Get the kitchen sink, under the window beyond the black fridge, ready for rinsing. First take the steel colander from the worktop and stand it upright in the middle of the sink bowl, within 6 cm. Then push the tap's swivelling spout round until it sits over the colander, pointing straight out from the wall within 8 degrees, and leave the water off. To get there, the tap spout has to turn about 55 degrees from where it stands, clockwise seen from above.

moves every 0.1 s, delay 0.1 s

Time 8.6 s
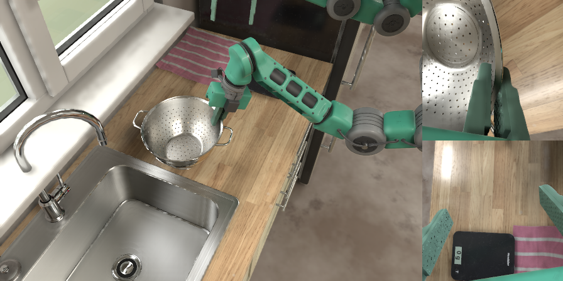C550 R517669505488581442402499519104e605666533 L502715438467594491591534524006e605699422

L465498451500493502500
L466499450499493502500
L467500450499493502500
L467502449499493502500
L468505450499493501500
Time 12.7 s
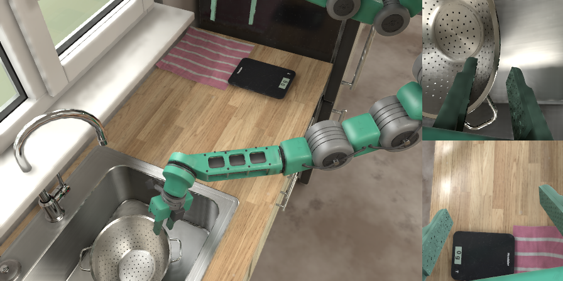C550 R517669505489581442402499518104e605666533 L466762381472594480576535555034e578695407

L497455517502502503500e505499505
L490452522502503504466e498493506
L485451526502503505500e494489507
L482455529502503505500e490487508
L480457530502503505500
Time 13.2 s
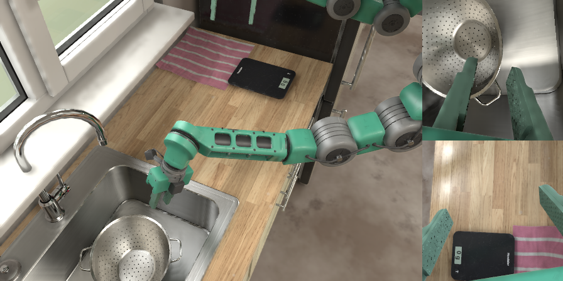C550 R517669505489581442402499518104e605666533 L464739391465592483575539553034e579693409

L478457529502503505500
L476457530502503505500
L474460530502503505500
L473460531502503506500
L472460529502503506500
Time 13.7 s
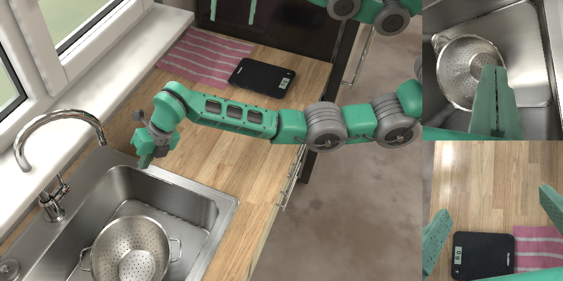C550 R517669505489581442402499519104e605666533 L452717406456589488574544551000e572684414

L470460527502504505500
L468460524502504505500
L466459522502503506500
L466463516502503506500
L467466509502503505500
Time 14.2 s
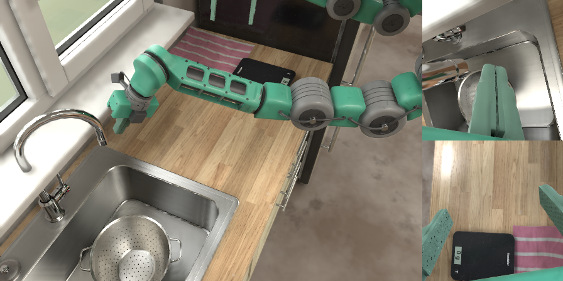C550 R517669505488581442402499519104e605666533 L436696419447585494573549548000e561667418

L473473502502502503500
L482482498501501502500
L490492497
L496498498
hold
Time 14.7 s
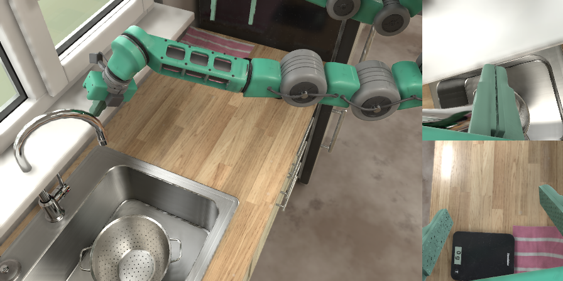C550 R517669505488581442402499519104e605666533 L425684421443582497572551547000e554648418

hold
hold
L502500495
L505500490
L509501485
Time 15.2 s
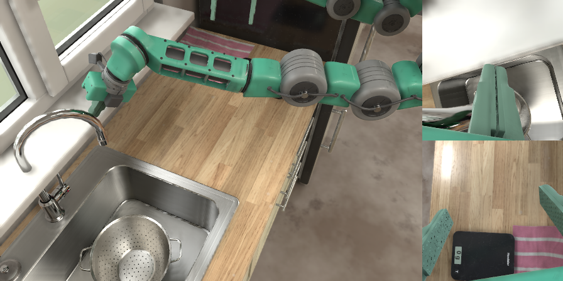C550 R517669505489581442402499518104e605666533 L425684420443582497572552547000e554649418

L511500482
L514500478
L516500472500499500500
L517501467
L516501464
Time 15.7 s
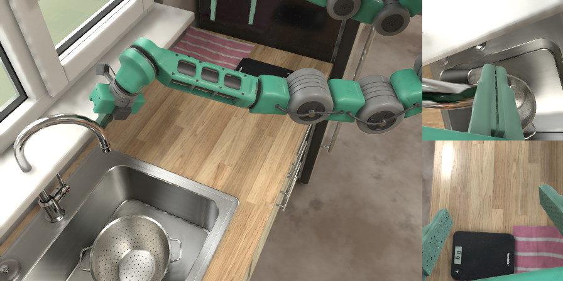C550 R517669505489581442402499518104e605666533 L432684409443582497571552548000e558658413

L512500462500499500500
L509499460
L506500460
L503500459500499500500
L499500460
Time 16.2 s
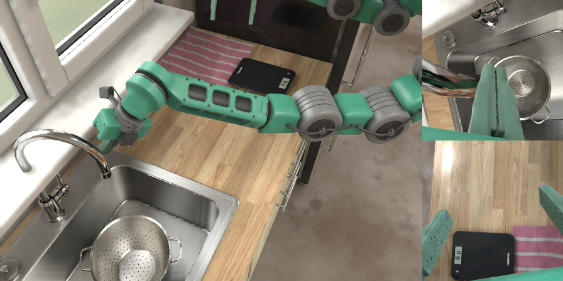C550 R517669505489581442402499518104e605666533 L437684389442582496571552548000e562664405

L497499463
L496500470
L495500478500499500500
L496500485
L497499490
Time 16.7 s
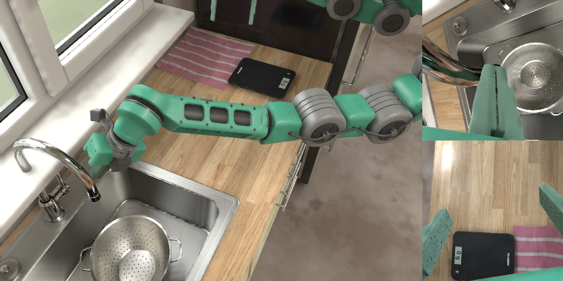C550 R517669505489581442402499519104e605666533 L435684373443582496570552549000e560659397

hold
L499501499
hold
hold
hold
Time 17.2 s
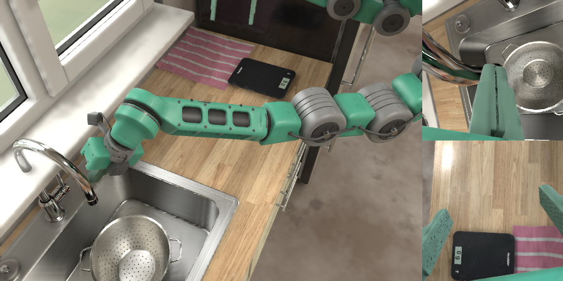C550 R517669505489581442402499518104e605666533 L435684371443582495570552550000e560657396

L503499506499500500540
L506499513499500500540
L511498526500500500540
L515496537500500500540
L518491547500500500540
L519489550500500499540
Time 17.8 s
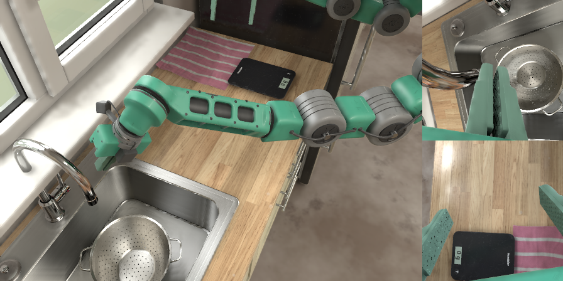C550 R517669505489581442402499518104e605666533 L439683381442582495570552549007e563663400

Re500499500 L517487548501500499540e507512521
L514487543501500500540
L511490531500500500540
L507493519500500499540
L503497509500500499540
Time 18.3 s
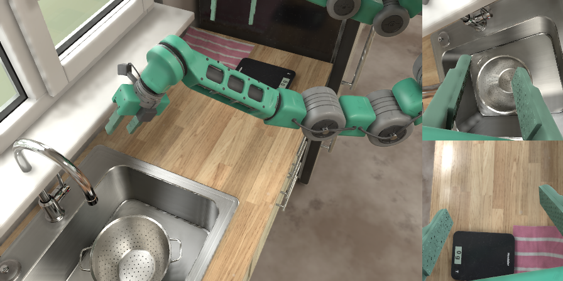C550 R517669505489581442402499518104e605666533 L447677403442581495569552549052e567669410

L500499503500500500540
L500500501500500500534
hold
L500500500
hold
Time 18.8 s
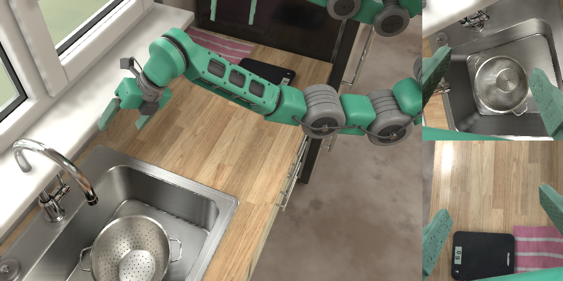C550 R517669505489581442402499518104e605666533 L448676405443582495570552549097e567669412

hold
hold
hold
hold
hold
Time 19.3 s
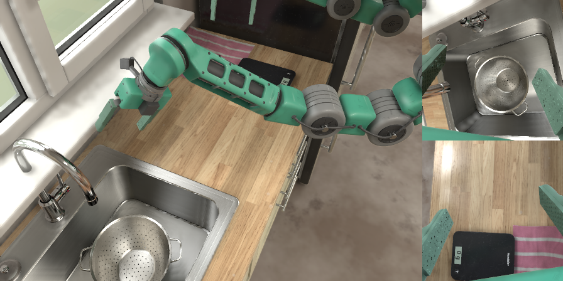C550 R517669505489581442402499518104e605666533 L447676405443582495570552549104e567669412

hold
hold
hold
hold
hold
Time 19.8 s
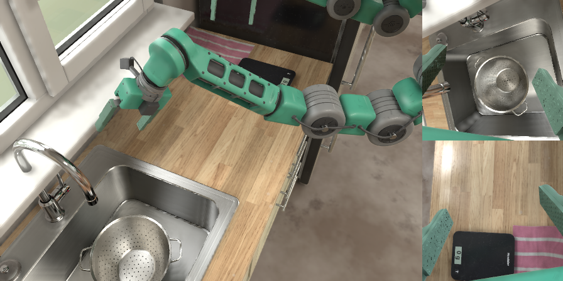C550 R517669505489581442402499518104e605666533 L447676405443582495570552549104e567669412

done
